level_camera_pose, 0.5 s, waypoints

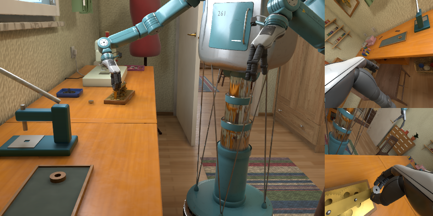R -229 328 1427, 0 100 0, 48 0 -88, 22, tips 15 28 125, 24 65 126, 7 65 125. L 279 143 836, 0 100 0, 60 0 80, 96, tips 15 12 123, 21 -106 124, 4 -106 125. Base. Camera 413, 1 29 96, 100 -2 0
R443582607500600500548500412022t500500500i500500500m500500500 L570536459500600500560500580096t500500500i500500500m500500500 B500500500

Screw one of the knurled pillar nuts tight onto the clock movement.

R443582607500600500547500412004t501514496i499492498m499493497
